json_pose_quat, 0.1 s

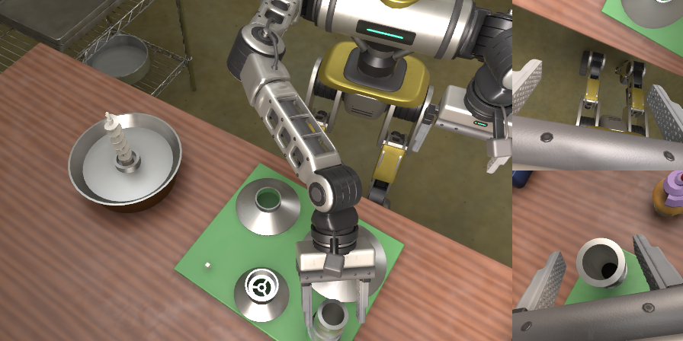R 671 60 1030, 59 28 -76, 42 -91 0, 72. L 382 168 1139, 0 0 -100, 0 -100 0, 110. Base. Camera 893 12 1745, -51 -19 -84, -35 94 0
{"right": {"position": [0.671, 0.060, 1.030], "rotation": [0.076, -0.914, -0.204, -0.342], "gripper": 0.072}, "left": {"position": [0.382, 0.168, 1.139], "rotation": [0.000, 1.000, 0.000, 0.000], "gripper": 0.110}, "base": [0.000, 0.000, 0.000]}

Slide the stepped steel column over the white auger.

{"right": {"position": [0.671, 0.059, 1.009]}}
